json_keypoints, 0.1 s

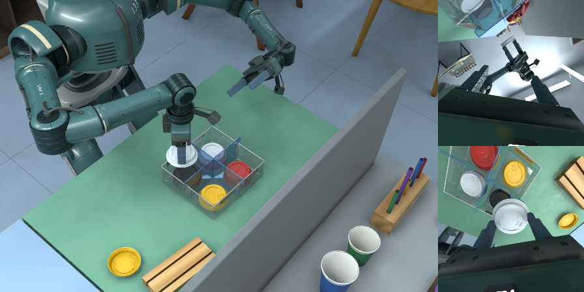R 440 -102 963, 0 0 -100, 68 -73 0, 67. L 429 162 988, 0 -100 0, 71 0 71, 92. Base. Camera 1116 -803 2072, -41 52 -75, 76 65 3
{"right": {"points": [439.7, -101.5, 1082.5, 410.1, -69.6, 962.4, 469.6, -133.7, 962.6]}, "left": {"points": [428.4, 281.5, 987.5, 468.2, 161.8, 1027.4, 389.4, 161.2, 948.4]}, "base": [0.0, 0.0, 0.000]}

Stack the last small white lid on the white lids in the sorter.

{"right": {"points": [434.2, -39.6, 1069.5, 405.6, -7.6, 949.4, 463.0, -71.8, 949.6]}, "left": {"points": [428.5, 281.7, 987.3, 468.4, 162.0, 1027.1, 389.6, 161.4, 948.2]}, "base": [-0.1, 0.0, 0.000]}
